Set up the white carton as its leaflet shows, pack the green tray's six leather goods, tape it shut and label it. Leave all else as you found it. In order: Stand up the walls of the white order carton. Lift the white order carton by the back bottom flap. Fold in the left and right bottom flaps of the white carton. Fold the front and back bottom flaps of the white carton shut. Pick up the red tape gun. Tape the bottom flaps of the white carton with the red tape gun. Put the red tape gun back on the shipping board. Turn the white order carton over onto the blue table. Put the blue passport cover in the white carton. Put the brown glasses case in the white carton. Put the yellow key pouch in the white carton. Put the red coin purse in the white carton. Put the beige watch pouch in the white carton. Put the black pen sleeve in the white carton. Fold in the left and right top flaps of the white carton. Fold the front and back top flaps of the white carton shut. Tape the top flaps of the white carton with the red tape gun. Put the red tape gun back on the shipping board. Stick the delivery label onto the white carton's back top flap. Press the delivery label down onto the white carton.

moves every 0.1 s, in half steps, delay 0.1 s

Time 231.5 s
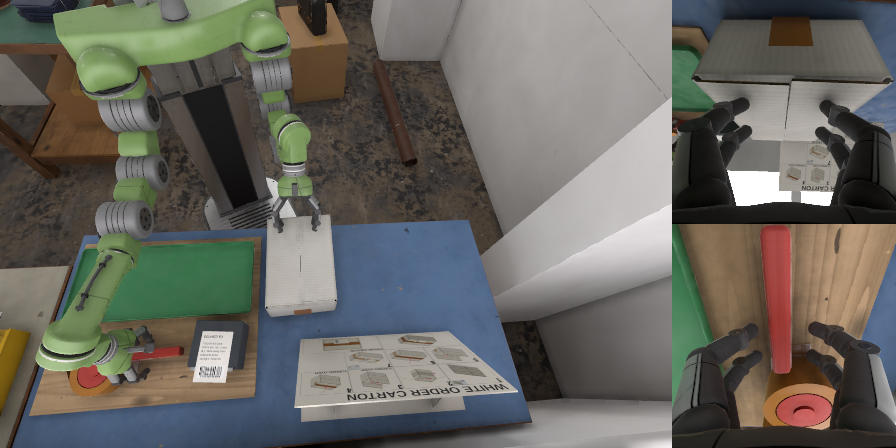C561 R389716271500600500511500401055t518464647i518535647m482535646r482465647e381672345 L484694356504580440600501509078t518547646i518454647m482452647r482548647e468706438

Li500496501
Lt502503500
Rt500504500i500496500m500496500r500504500 Li500495501
Rt500505500i500495500m500495500r500505500
Rt500505500i500495500r500505500
Rt500505500i500495500m500495500r500505500 Li500494501
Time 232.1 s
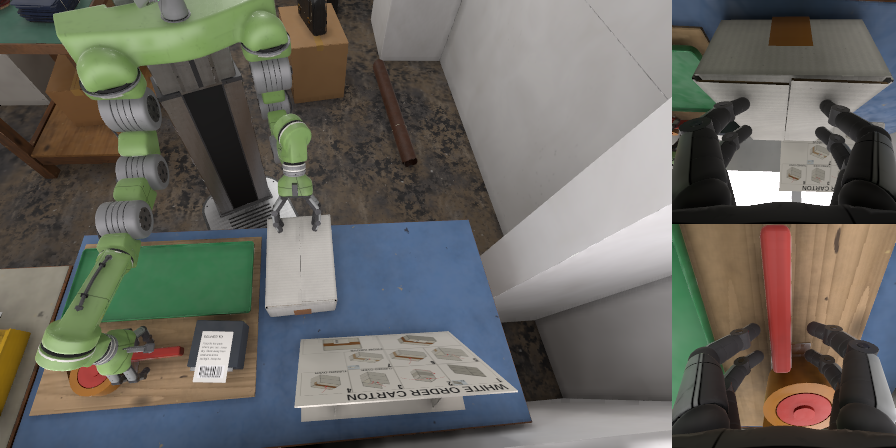C561 R389716271500600500511500401048t518468647i518532647m482531646r482468647e381672345 L484694356504580440600501508078t518547646i518454647m482452647r482548647e469705437

Rt500505500i500495500m500495500r500505500
Rt500505500i500495500m500495500r500505500 Lt501504501i500493501
Rt500505500i500495500m500495500r500505500
Rt500505500i500495500m500495500r500505500 Li500493500
